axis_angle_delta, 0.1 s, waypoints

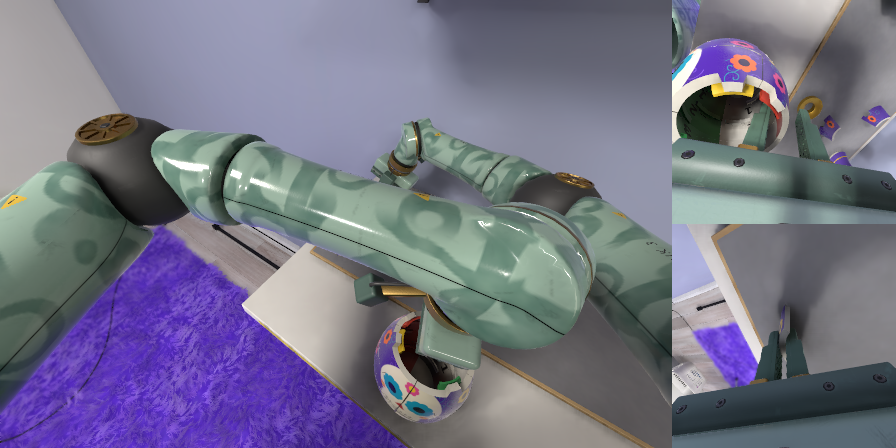R 725 -198 34, 24 22 -95, -68 -65 -32, 7. L 323 -156 135, 26 -15 -95, 86 -41 30, 30. Base. Camera 193 -9 458, 71 -8 -70, -11 -99 0

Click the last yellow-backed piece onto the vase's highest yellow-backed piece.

right position: 0.0 0.0 0.9; gripper: 0.0
left position: -0.3 0.2 1.0; rotation: 0.82 0.26 -0.51 0.4
base: 0.0 0.0 0.1
